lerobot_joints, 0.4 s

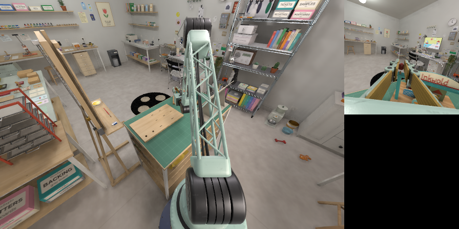R joints 44 56 126 -13 -88 -1, 746 -580 191, 86 -51 -7, -51 -86 0, 18. Torso joints 164. Camera 40 152 770, 53 -52 -67, -70 -72 0
{"j1.pos": 43.8, "j2.pos": 55.9, "j3.pos": 126.3, "j4.pos": -13.3, "j5.pos": -87.9, "j6.pos": -0.7, "grip.pos": 10, "t1.pos": 163.6}

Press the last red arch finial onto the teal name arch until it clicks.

{"j1.pos": 43.8, "j2.pos": 56.6, "j3.pos": 126.0, "j4.pos": -13.2, "j5.pos": -88.5, "j6.pos": -0.8, "grip.pos": 0, "t1.pos": 163.8}
